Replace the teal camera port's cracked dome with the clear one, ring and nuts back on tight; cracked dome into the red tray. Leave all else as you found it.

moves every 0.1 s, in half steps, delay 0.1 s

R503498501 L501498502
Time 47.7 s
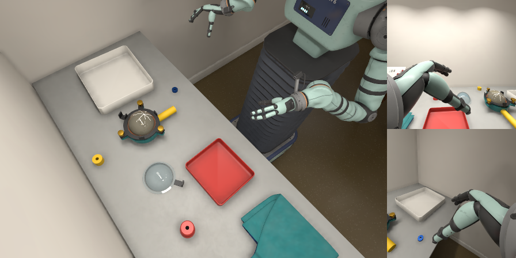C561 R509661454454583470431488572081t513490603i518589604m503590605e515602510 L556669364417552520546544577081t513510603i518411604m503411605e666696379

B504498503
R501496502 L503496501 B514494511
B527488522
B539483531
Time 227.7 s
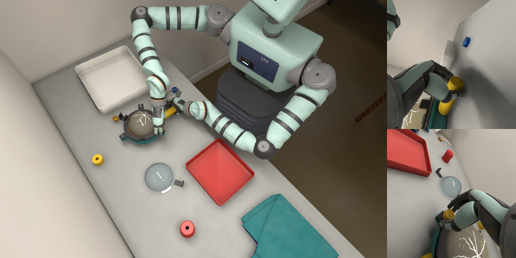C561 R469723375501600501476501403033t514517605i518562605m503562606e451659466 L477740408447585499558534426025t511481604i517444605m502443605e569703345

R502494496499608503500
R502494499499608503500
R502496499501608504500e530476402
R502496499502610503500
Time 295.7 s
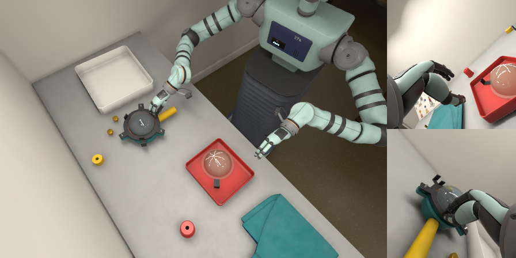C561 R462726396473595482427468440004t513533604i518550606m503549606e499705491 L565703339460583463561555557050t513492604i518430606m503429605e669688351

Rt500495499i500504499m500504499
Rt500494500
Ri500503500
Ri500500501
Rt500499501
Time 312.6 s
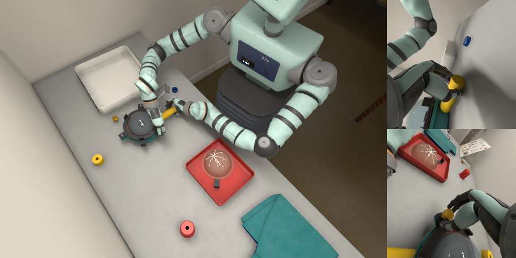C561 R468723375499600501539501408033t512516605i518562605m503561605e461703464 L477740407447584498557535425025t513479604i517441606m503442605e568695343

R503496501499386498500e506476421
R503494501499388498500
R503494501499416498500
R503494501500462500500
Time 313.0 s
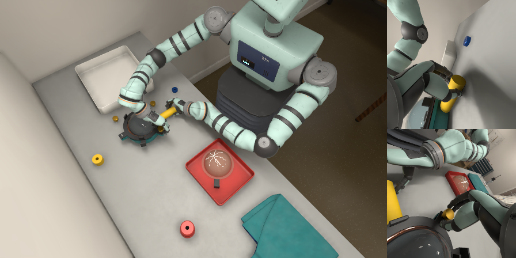C561 R468723374501600500594499465033t512516605i518562605m503561605e462698450 L477740407447584499557535425025t513479604i517441606m503442605e567695343

hold
hold
R503496501t500502500
R503496501t500506500i500495500m500496500
R504496502
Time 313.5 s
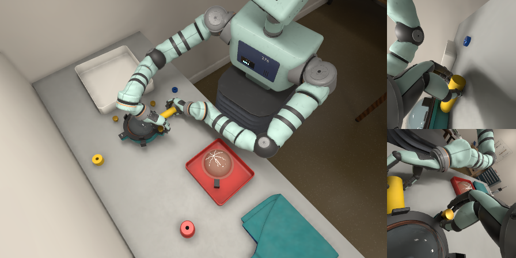C561 R468723375500600500597500474032t512517605i518562605m503561605e462695446 L477740407447584498557535425025t513479604i517441606m503442605e567695343

Rt500506500i500495500m500496500
Rt500505500i500495500m500496500
Rt500500499i500495500m500496500
Rt500499500i499500500m500496501
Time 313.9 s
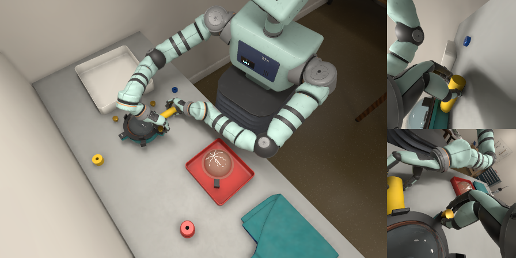C561 R468723375500600500597500474022t512522605i518556606m503556605e462695446 L477740407447584498557535425025t513479604i517441606m503442605e567695343

Rt500505499i499497499m500500499
R501498502500508500500t501513497i499494498m500499499
R504498502500548500500t502518495i500490497m500497498e502528530
R504498502500592500500t501513497i500492498m500497499
R503498501500612500500t502513497i500492498
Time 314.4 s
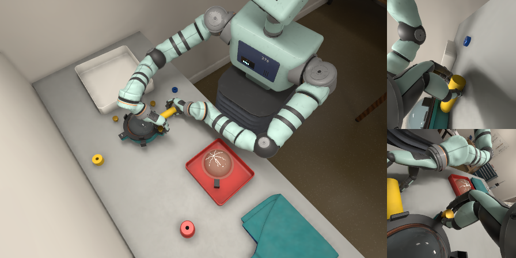C561 R468723375500600500591500459020t512523604i518555605m503556605e462698450 L477740407447584499557535425025t513479604i517441606m503442605e567695343

R503496501500616500500t503514496i499491498m500496499e502532567
R504498499500616500500t503516495i499489497
R503498498498616501500t503516495m501495498e504516531
R502498499498616501500
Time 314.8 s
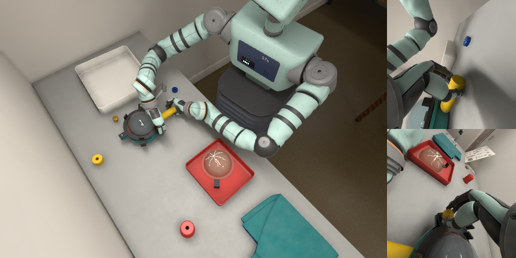C561 R468723375500600501529501404019t512524604i518555606m503556605e461704464 L477740407447584498557535425025t513479604i517441606m503442605e568695343

R502498499498616501500e506508481
R502498499500616500500
R502498499500614500500
R502498499500606500500
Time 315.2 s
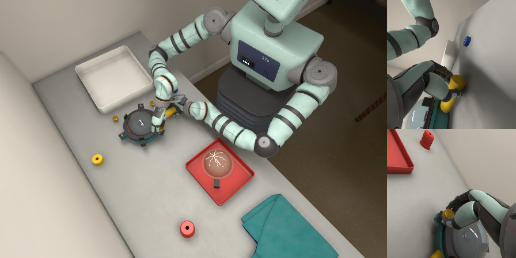C561 R468723374501600500444501417019t513524604i519555606m504556605e463705461 L477740407446584498557535425025t513479604i517441606m503442605e567695343

R502498499501598502500
R502496499501572502500e502464443
R502496499501534502500
hold
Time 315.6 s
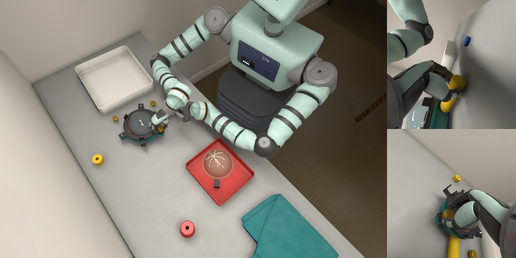C561 R468723374501600499404500473019t512524604i519555605m504556605e465702448 L477740407446584499557535425025t513479604i517441606m503442605e567695343

hold
hold
R501496502501496502500t502509498i499495498m500498499
R503496501501486502500t500501500i500500501m500499500e497504507
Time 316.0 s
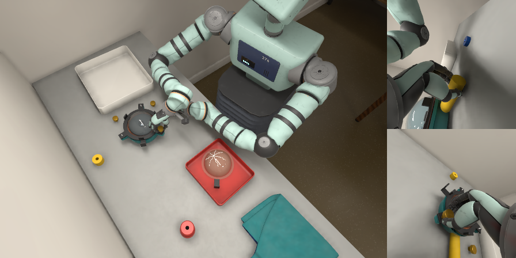C561 R468723374501600499403500477019t512524604i518555605m504555605e464700447 L477740407446584498557535425025t513479604i517441606m503442605e567695343

R504498502500452500500t500499500i500501500m500501500
R504498502501416497500t500499500i500502500m500502500 Lt509449462m501522490
R504498502500396500500t500498500m500503500
R504496502498386501500t500497500i500502500m500503500
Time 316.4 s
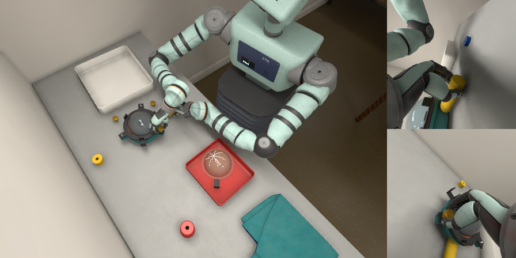C561 R468724374501600501417501445023t512522605i518557606m504557605e463703454 L477740407447584499557535425025t513479604i518441606m504442605e567695343

R502496503497384499500t500494500i500505500m500505500
R502496503497384499500t500496500m500503501
R501496502497384499500
R501496502499384498500e499494481
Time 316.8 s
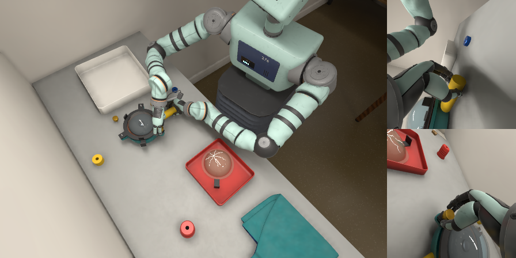C561 R468724374499600501488501401031t512517605i518561606m504561605e460702466 L477740407446584498557535426025t513479604i518441606m505442605e568695343

R501496502499386498500t501500500i499500500
R503494501499386498500
R503494501501384497500e507470418
R503494501501388497500
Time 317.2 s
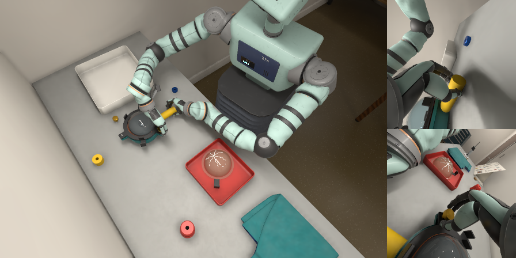C561 R468724375499600500568501427032t513517605i518562606m504562606e460699459 L477740407446584498557535426025t513479604i518441606m505442605e568695343

R504494499499424498500
R504494499500468500500
hold
hold
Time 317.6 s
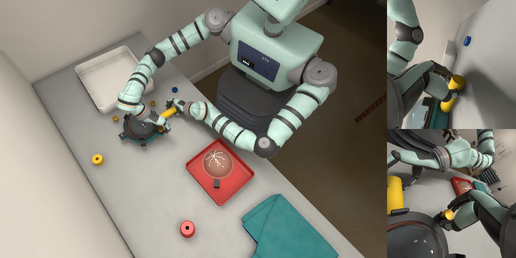C561 R468723374500600500597499474032t513517605i517562606m504562606e461694447 L477740407446584499557535426025t513479604i518441606m505442605e568695343

Rt500503500i500497500m500497500
Rt500506500i500494500m500494500
R502498503i500494500
Rt500505500i500494500m500494500
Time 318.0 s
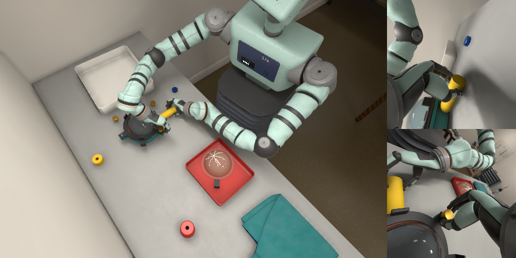C561 R468723375500600500597500475025t513520605i517558606m504558606e461693447 L477740407446584498557535426025t513479604i518441606m505442605e568695343

Rt500500499i500493500m500494500
Rt500502499i500497499m500498499
Rt501509498i500494498m500497498
Rt501516496i500492497m500496498
R501496502t501518495i500489497m500495498
hold
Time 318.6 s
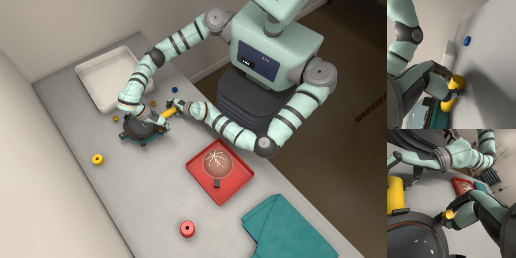C561 R468723375500600500597500475019t513523604i518554606m504555605e461694447 L477740407446584498557535426025t513479604i518441606m505442605e568695343

Ri499489496m500494497
hold
Rm500494498
hold
R503496501500504500500
R503496501500540500500
R503496501500586500500
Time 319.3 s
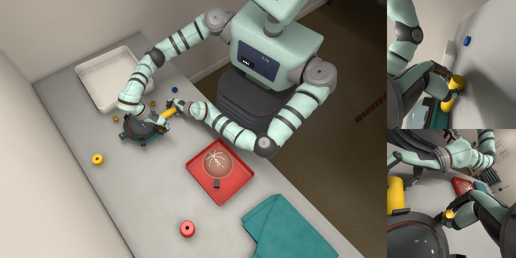C561 R468724375500600500596500473019t513523604i518554605m503555605e461694447 L477740407446584498557535426025t513479604i518441606m505442605e568695343

R503496501500610500500e496536575
R503496501500614500500
R503496501498616501500e498518557
R503496501498616501500
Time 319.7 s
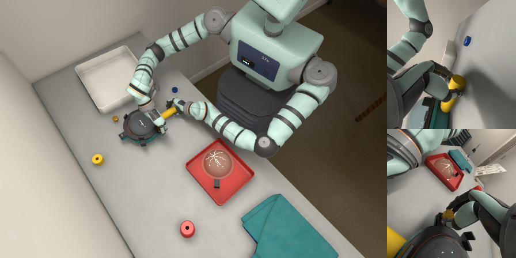C561 R468723375500600501553501415019t512523604i518554605m503555605e460700462 L477740407446584498557535426025t513479604i518441606m505442605e568695343

R503498501500616500500e502506511
R503498501500616500500
R503496501500616500500
R500496500500616500500e512504433
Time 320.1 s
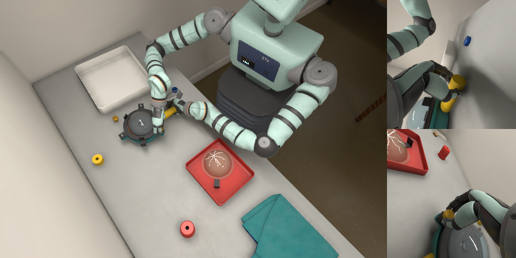C561 R469724374501600501468501405019t512524604i518554605m503555605e460701466 L477740407446584499557535426025t513479604i518441606m505441605e568695343

R500496500501614502500
R502496499502608503500
R502496499501578504500e505464436
R500494500501534504500
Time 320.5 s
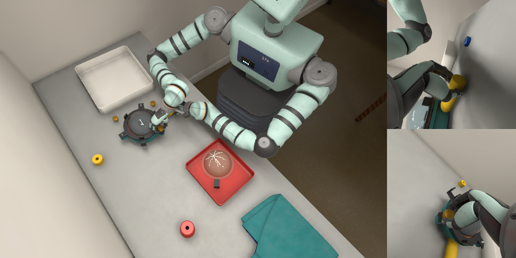C561 R468724374502600500407502462019t512523604i518554605m503555605e462700450 L477740407446584499557535426025t513479604i518441606m505441605e567695343

hold
hold
R502496503500498500500t502511497i499492498m501495498
R502496503500488500500t501503499i500498499m500499499e497500509
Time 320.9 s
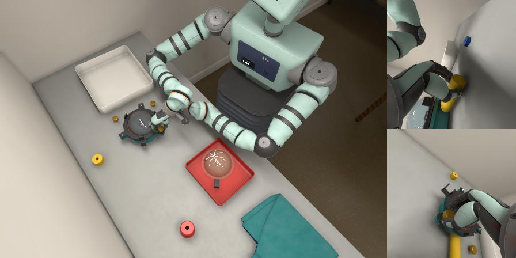C561 R468724374500600499403500476019t512523604i518554605m503555605e462696447 L477740407446584499557535426025t513479604i518441606m505441605e568695343

R504496502502450499500t500499500i500501500m500501500
R504498502502410499500t499499500i500501500m500502500
R502498503498390501500t499498500i500501500m500502500 Lt510449462i498539477m499523490
R502496503498386501500t499498500i500502500m500502500
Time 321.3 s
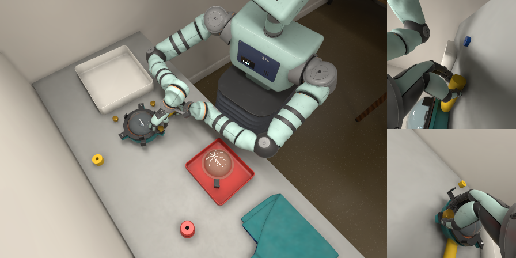C561 R468724374501600501418502443022t513522604i518556605m503556605e461699455 L477740407446584499557535426025t513479604i518441606m505441605e568695343

R504496502498384501500t500495500i500505500m500505500
R504496502497384499500i500505500 Lm496525488
R501494502496386498500
R501496502499386498500e501498480 Lm497524489
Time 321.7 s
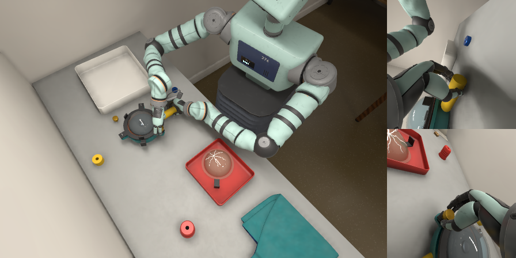C561 R469724375500600501490501400030t512518604i518560605m503561605e458699467 L477740407446584498557535426025t515480604i519442605m507442605e568695343

R503496501499384498500 Li497539477m501522491
R502496499499384498500 Lm502520492
R502496499499384498500
R503494501499388498500 Lm499523490
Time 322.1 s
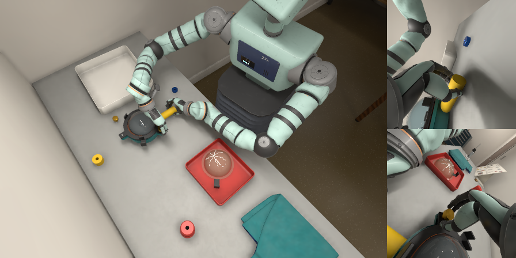C561 R468724375499600500561501421033t512517604i518562605m503562605e459696460 L477740407446584498557534425025t514479604i518441605m504442606e567695343

R503494501500428500500
R504494499500474500500 Lm502521491
Lt509449462m505519492
hold
